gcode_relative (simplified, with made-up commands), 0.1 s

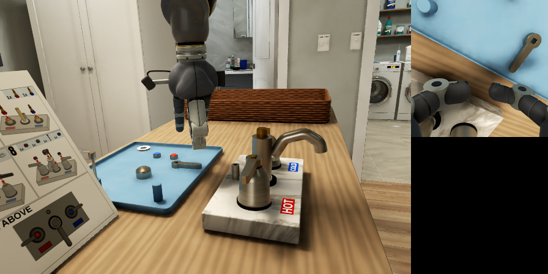R 609 11 931, 2 -3 -100, 55 -83 4, 21, tips 0 -23 157, 30 116 164, 0 21 160, -30 124 157. Base. Camera 327 537 1117, 43 -86 -28, -90 -43 -5

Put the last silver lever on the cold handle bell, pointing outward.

G91 G1 X16.0 Y-12.3 Z-12.0 A0.1 B0.1 C-6.1 S20.8
M100 (index) 0.0 1.0 -0.2
